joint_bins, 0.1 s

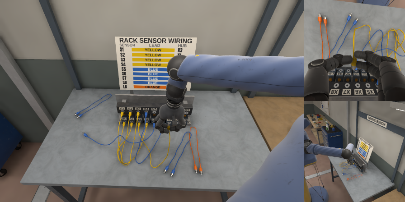R joints 105 57 -118 117 -71 2 61, 647 -352 172, -2 5 -100, 4 100 5, 5, tips 0 -16 158, 15 8 160, -15 15 160. Torso joints 836. Base. Camera 157 -264 853, 72 -1 -70, -2 -100 0

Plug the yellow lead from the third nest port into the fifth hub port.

121 125 131 117 139 137 119 0 128 128 128 128 128 128 128 128 128 129 128 128 128
